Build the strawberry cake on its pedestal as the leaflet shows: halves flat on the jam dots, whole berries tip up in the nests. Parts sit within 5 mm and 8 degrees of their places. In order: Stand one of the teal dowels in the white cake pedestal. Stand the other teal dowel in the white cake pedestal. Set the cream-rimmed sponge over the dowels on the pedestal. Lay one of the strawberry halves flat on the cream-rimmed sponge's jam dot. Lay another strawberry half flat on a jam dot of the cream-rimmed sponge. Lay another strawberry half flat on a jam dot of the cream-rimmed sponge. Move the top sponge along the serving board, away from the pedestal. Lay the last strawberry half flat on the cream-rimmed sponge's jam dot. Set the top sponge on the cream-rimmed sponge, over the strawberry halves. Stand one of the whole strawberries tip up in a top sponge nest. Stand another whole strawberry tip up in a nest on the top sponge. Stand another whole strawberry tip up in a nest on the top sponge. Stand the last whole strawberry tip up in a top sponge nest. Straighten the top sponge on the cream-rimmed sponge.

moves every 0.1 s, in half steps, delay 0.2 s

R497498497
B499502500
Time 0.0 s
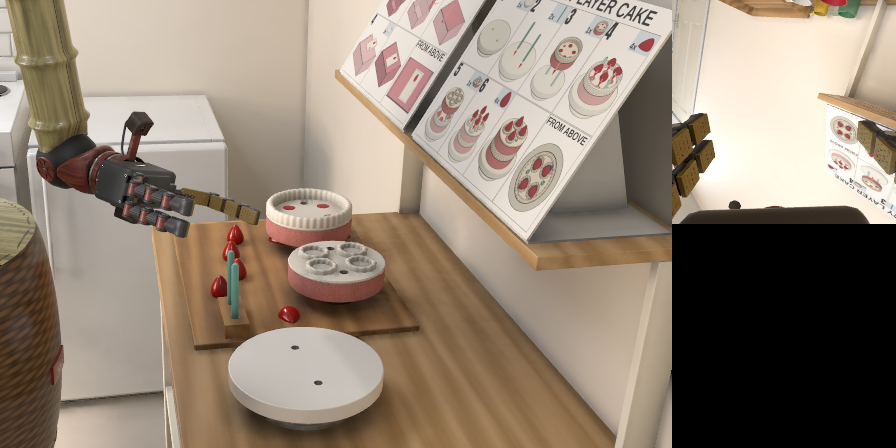C523 R469601497584507446550531581132e393495518

B496508500
R497496499 B493516500
B490524500
B487531500
B484536500
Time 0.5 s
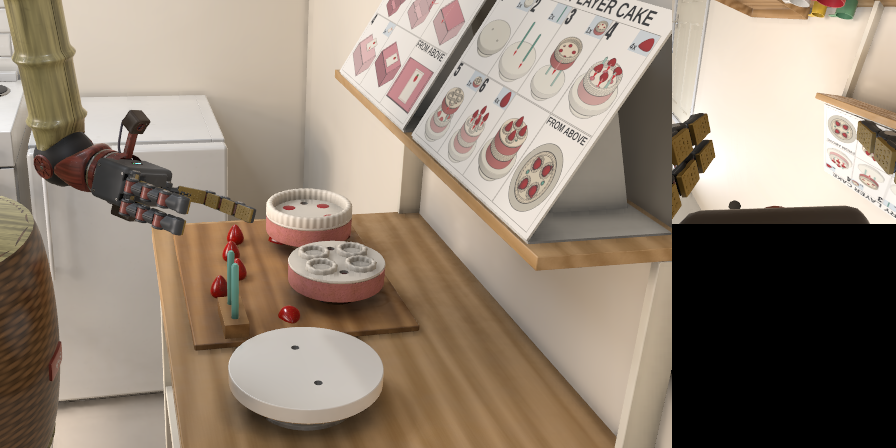C523 R467602500584507446549531581132e391495522

B482540500
B481542500
B481542500
B482541500
B484538500
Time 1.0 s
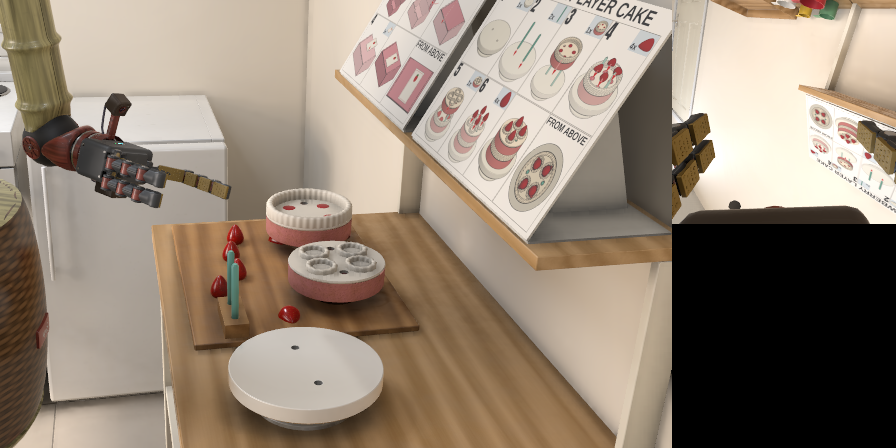C523 R456601521584507446550531581132e382495540

B486533500
B488527500
B491520500
B495512500
hold
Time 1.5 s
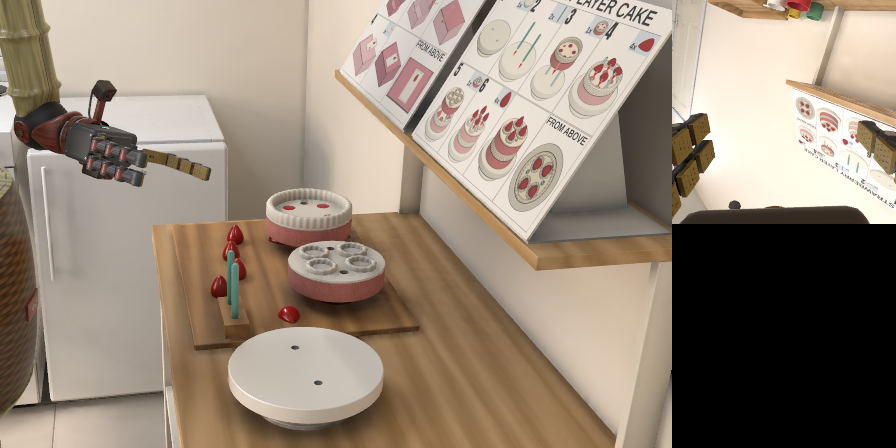C523 R447601539584507446550531581132e371495560

hold
hold
hold
R495496504
hold
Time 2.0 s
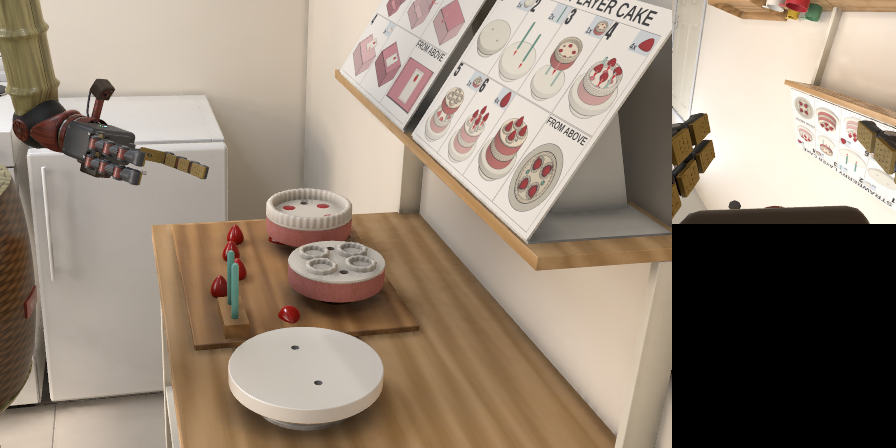C523 R447602540584507446550531581132e371495561

hold
hold
R503516507510498509460
R509536520521494519460
R513558536534492529460
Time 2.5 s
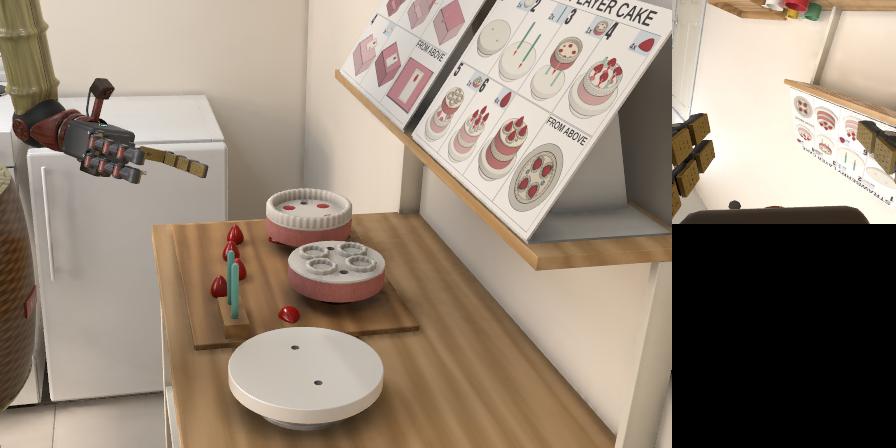C523 R447602541584508446549531581132e371495562

R517576545543490541500
R520584552548490547500
R518586553548492552460
R518584553544494553460
R517578551539496551460
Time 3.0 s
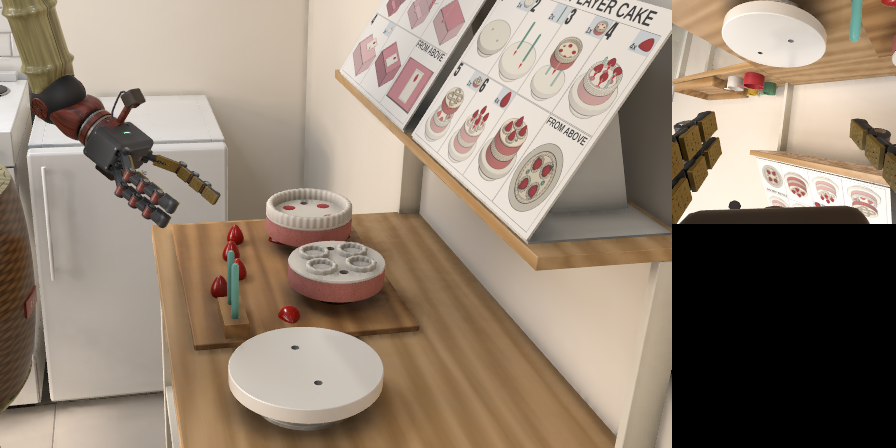C523 R451621552577551462536514592118e369488557

R513560540532498541460
R507540527523498529460
R501518513511498517460
R498502501504500505460
R497496497502500499466
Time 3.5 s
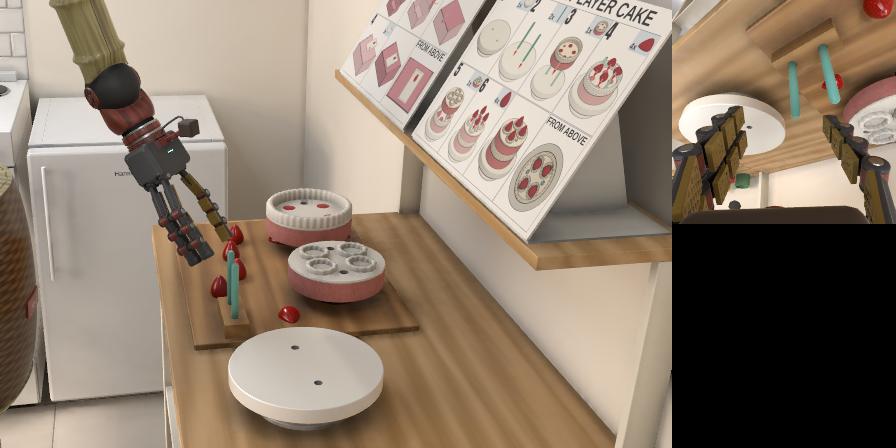C523 R455639563553583482532500595073e379486556

hold
hold
hold
hold
hold
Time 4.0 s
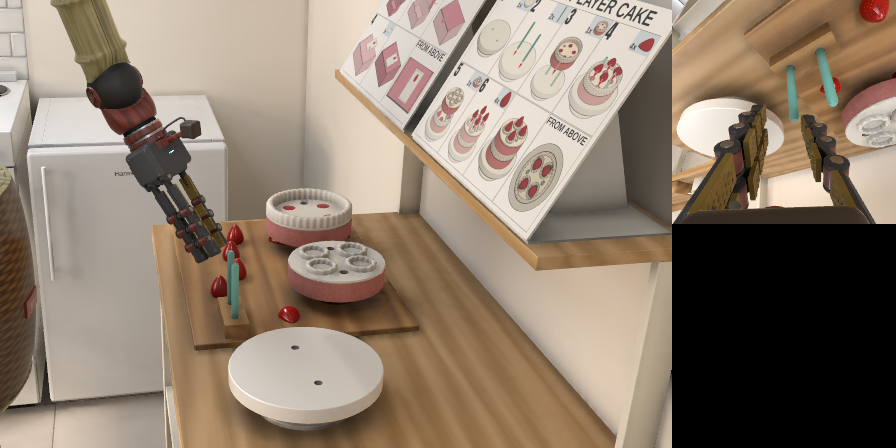C523 R455639563553583482532500595034e380486556

hold
hold
hold
R496496495
R495496493
R496496495
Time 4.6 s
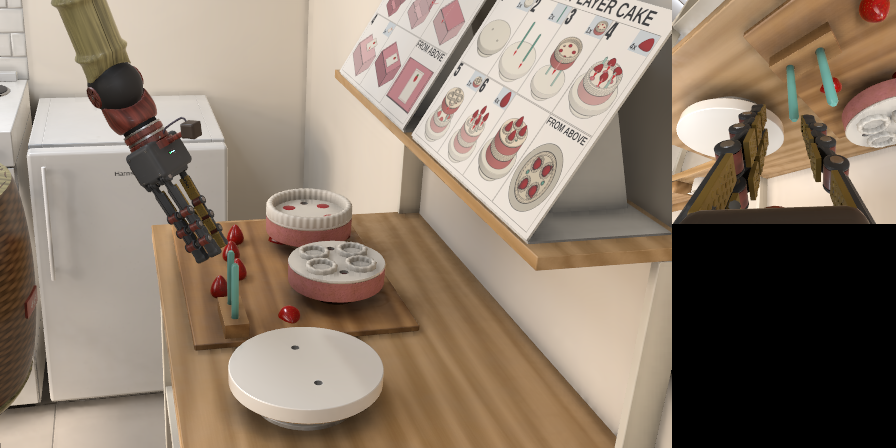C523 R455639563553583482532500595034e380486556

hold
hold
R506514504
R514530512
R522544510
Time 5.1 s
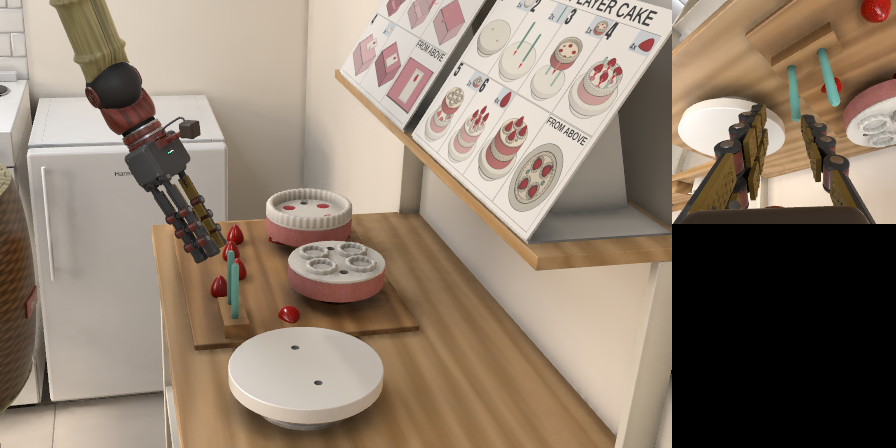C523 R455639563553583482532500595034e380485556

R526548504500500500494
R524550496
R524546490
R519538488
R515530489
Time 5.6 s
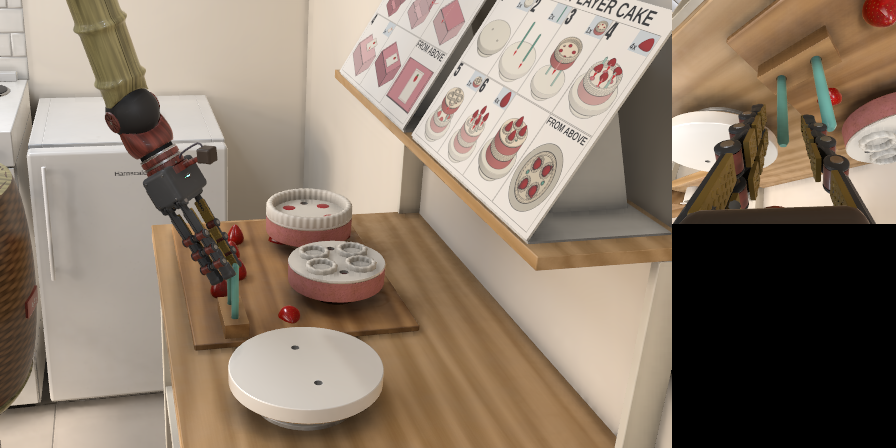C523 R461651565552583482532500595034e389496560

R508516494
R501504497500500500500
hold
R497496499500500500479
hold
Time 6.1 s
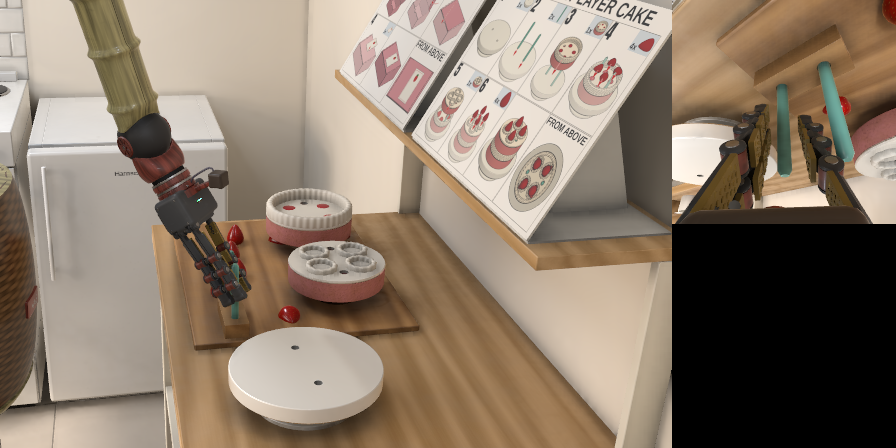C523 R465658563552583482532500595028e393503560

hold
hold
R498496496
hold
hold
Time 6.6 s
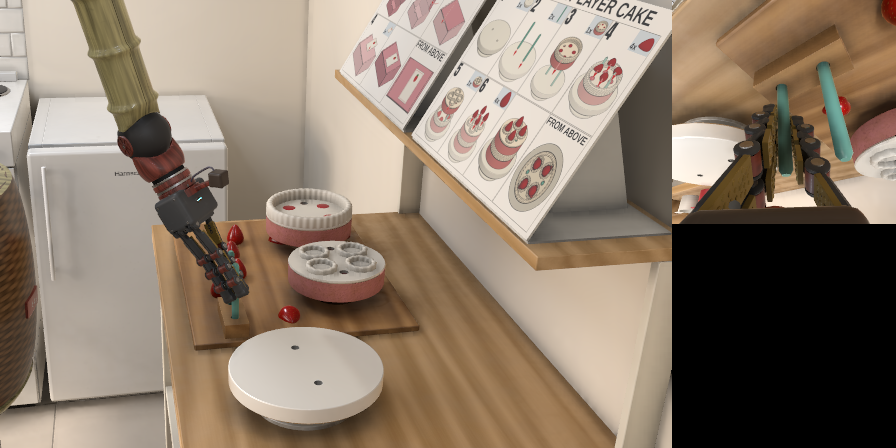C523 R465658564552584482532500595011e393503560

hold
R497482499
R497464499
R497438499
R500422494
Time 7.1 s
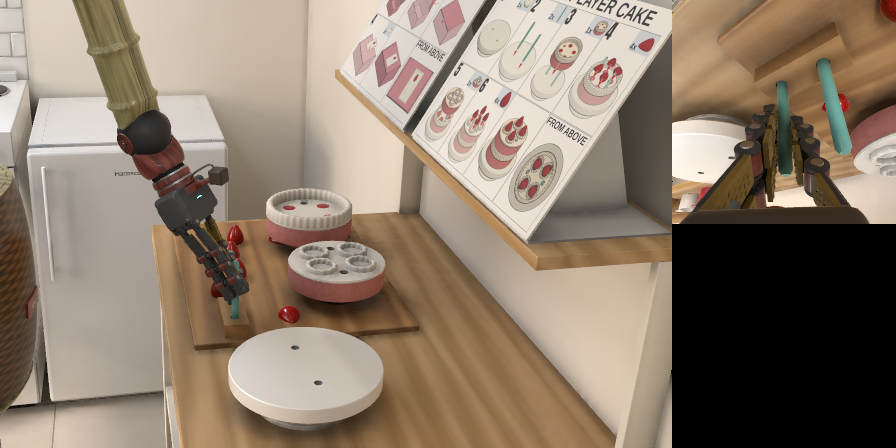C523 R465656564552583482532500595011e393502560

R511418474500506500500
R521432452500512500500
R535462429500518500500
R543490412498520501500
R547504404498522501500
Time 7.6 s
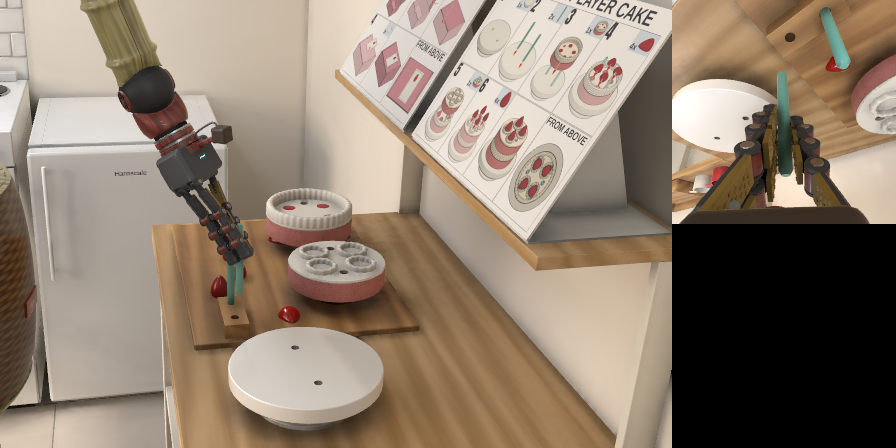C523 R468638557551583480537499593011e388487556

R545504405499522498500
R543504406499520498500
R543502406497520499500
R542504409497518499500
R542504413499516498500
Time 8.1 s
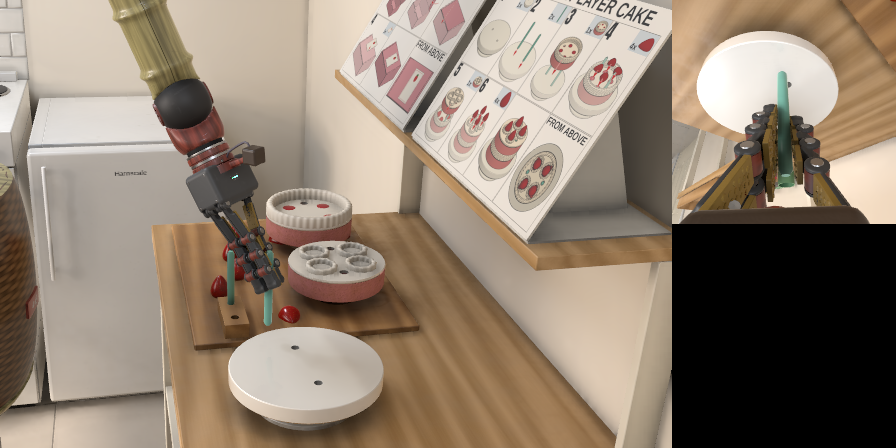C523 R481639533546584471554500584011e398489548

R532502430499514498500
R521500452497510499500
R509498475
hold
hold
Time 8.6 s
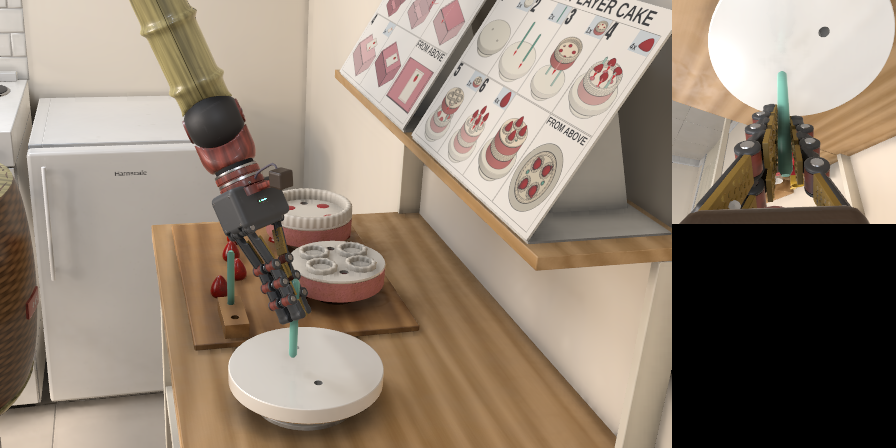C523 R490641515542584465563500577011e408492540

hold
hold
hold
hold
R498498501
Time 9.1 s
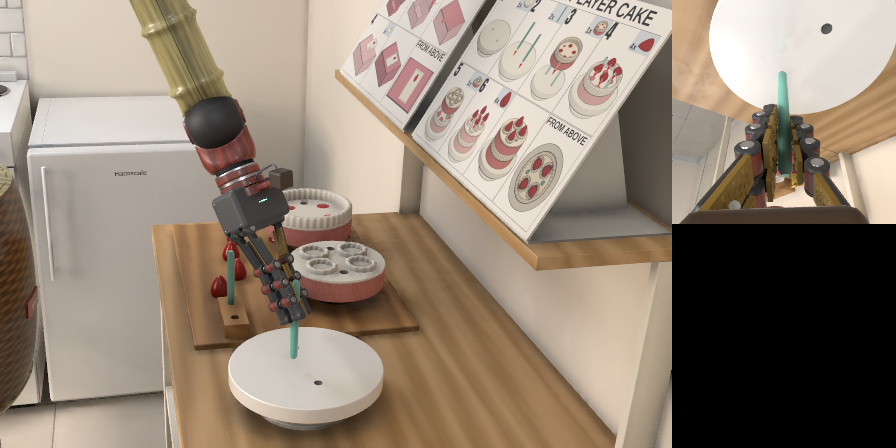C523 R490641515542583465564500577011e408492540

R498498501
hold
hold
R512498486
R528498473
R537500465
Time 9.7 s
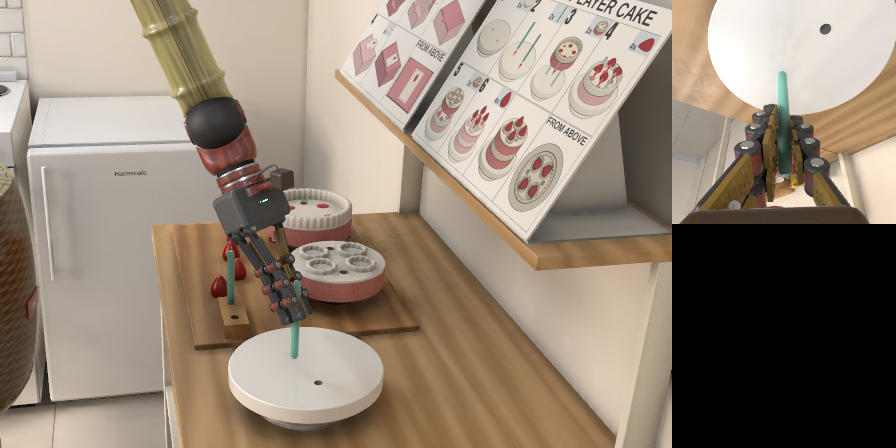C523 R490641516542583465564500577011e408492540

R537502465
R522508475
R506512489
R497516499
R496516502
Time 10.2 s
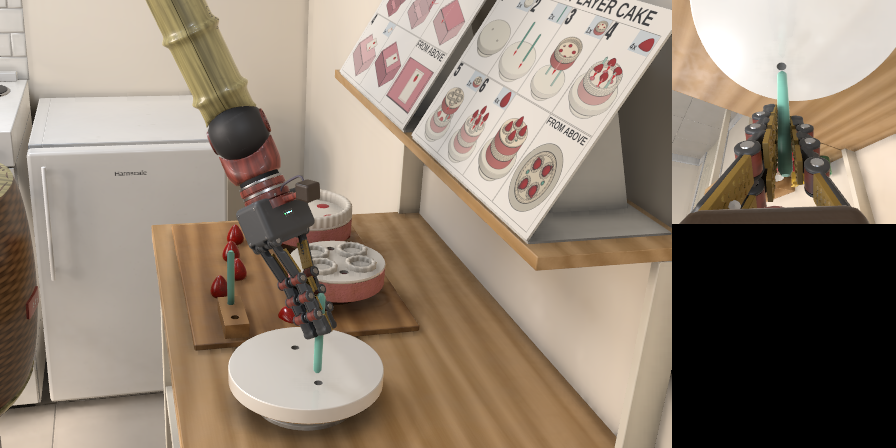C523 R499643508542584465564501577011e414495536

R498518501
R497520499
R499518498
R497516499
R497508499
